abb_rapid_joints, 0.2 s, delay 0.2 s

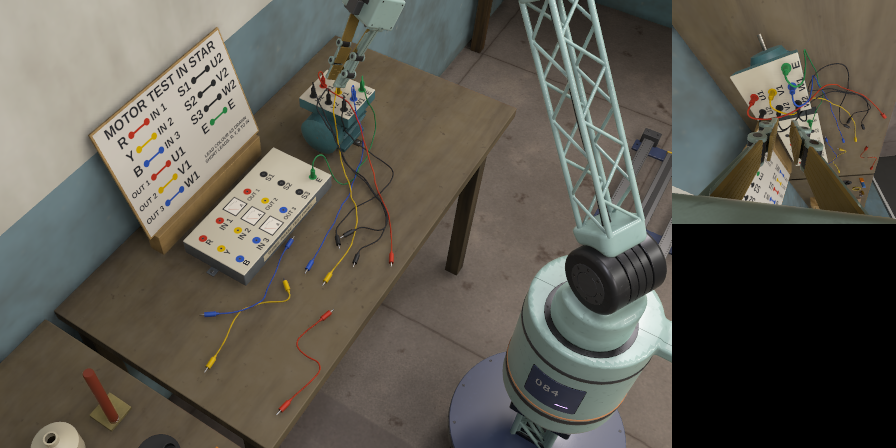R joints 116 33 93 34 59 -110, -181 -784 1042, 43 -20 -88, 43 90 0, 24. Torso joints 41. Base. Camera 1029 17 2281, -51 -35 -78, -55 83 -1
MoveAbsJ [116.5,33.5,93.5,34.0,58.6,-110.5], vmax, fine, tool0;
g_MoveTo 24.3;
Set_torso [40.9];
Set_base [0.0,0.0,0.0];

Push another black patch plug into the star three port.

MoveAbsJ [107.8,26.4,102.7,18.5,46.1,-75.8], vmax, fine, tool0;
g_MoveTo 24.2;
Set_base [0.0,0.1,0.0];
